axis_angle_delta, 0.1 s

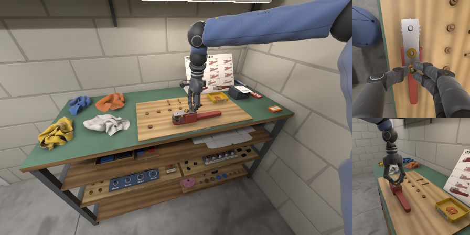R 762 -189 104, 1 0 -100, 100 4 1, 8, tips 0 -15 176, 15 14 177, -15 15 178. Camera 142 -15 512, 79 -9 -60, -12 -99 0

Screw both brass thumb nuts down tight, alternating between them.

position: 0.0 -0.1 0.0; rotation: 0.02 0.03 -1.00 3.0; gripper: 1.2; thumb: 0.0 -0.4 0.0; index: 0.0 0.5 0.1; middle: 0.0 0.3 0.0
